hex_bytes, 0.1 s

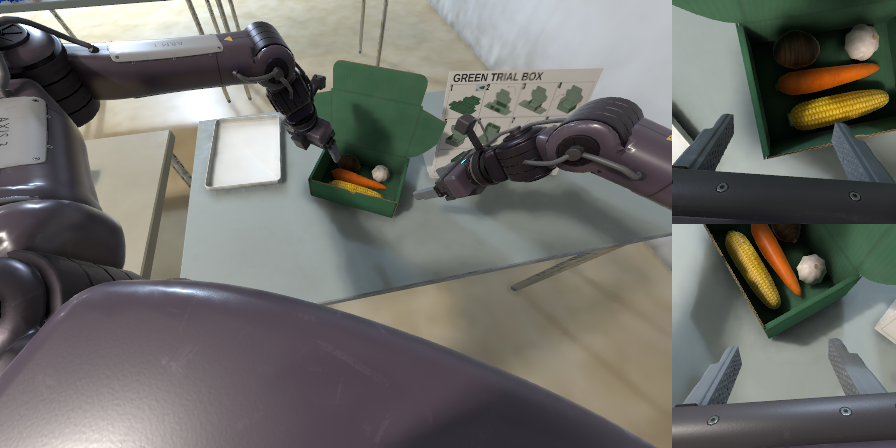R 219 451 368, -35 84 42, 70 -6 71, 80. L -41 478 502, 24 94 25, 82 -6 -57, 90. Base. Camera 1440, 0 87 50, 100 0 0

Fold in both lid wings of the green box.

89E8FE7B98047E486D2E287C6F976975288F9722EA800800800
